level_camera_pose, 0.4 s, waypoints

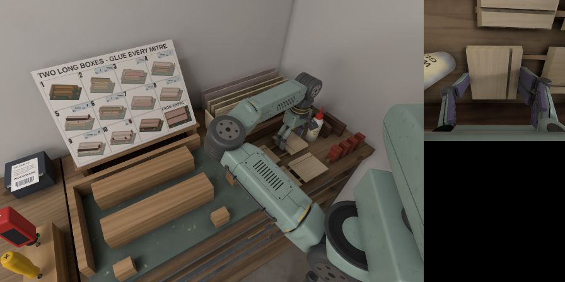R 301 670 661, 0 100 0, -85 -1 -52, 91. Base. Camera 693, -1 71 70, 100 1 0
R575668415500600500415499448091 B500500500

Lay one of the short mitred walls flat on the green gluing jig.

R565653410500600500420500440080
